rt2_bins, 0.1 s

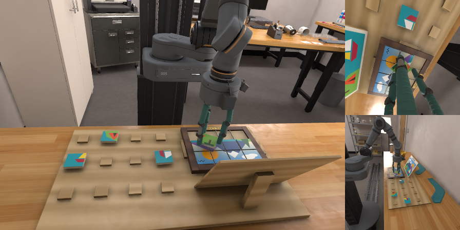R 456 85 71, 0 0 -100, -46 -89 0, 59. Base. Camera 931 -130 483, -81 16 -56, 14 99 8

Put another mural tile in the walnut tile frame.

0 120 146 128 128 128 144 159 128 128 128
